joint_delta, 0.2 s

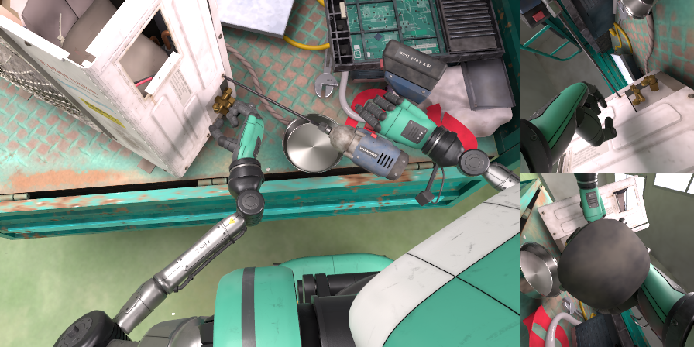R joints 12 45 -42 114 102 -2 -98, 469 -38 823, 72 35 -60, 14 77 62, 31, tips 16 12 126, 16 73 125, 6 43 76, -9 38 74, -21 36 73. L joints 0 57 -37 127 -51 -54 11, 478 265 858, 74 65 -14, -66 75 1, 10, tips 17 -29 106, 18 -65 107, 6 -43 74, -10 -40 66, -22 -39 60. Torso joints 236. Camera 112 175 1632, 29 3 -96, -7 -100 -5

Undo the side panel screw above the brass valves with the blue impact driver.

R589549391500520567532484t499511500i500494500m500499496r499503492l499503487 L498502501498499502505500t500500500i499500501m500500500r500500500l501500500
